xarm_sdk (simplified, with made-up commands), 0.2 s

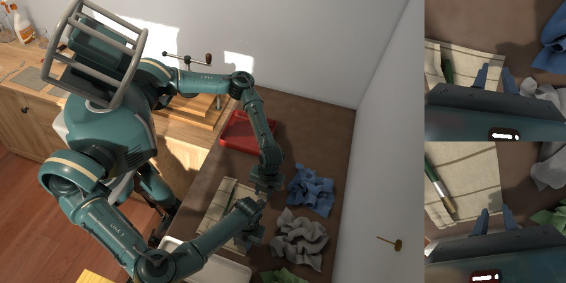R 484 -97 34, -1 -1 -100, 100 -8 -1, 30. L 504 111 34, 0 1 -100, 100 -9 0, 30. Base. Camera 529 -540 1017, -21 63 -75, 95 33 1
right.set_servo_cartesian([484.1, -96.9, 34.4, -179.5, 0.3, 85.5])
right.set_gripper_position(232)
left.set_servo_cartesian([504.3, 110.5, 34.1, 179.9, -0.6, 85.1])
left.set_gripper_position(235)
base.move(0.0, 0.0, 0.0)

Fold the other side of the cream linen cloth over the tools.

right.set_servo_cartesian([482.8, -96.3, 27.4, -179.4, 0.3, 85.5])
left.set_servo_cartesian([502.1, 110.8, 27.1, 179.9, -0.6, 85.1])
base.move(-0.2, 0.0, 0.0)
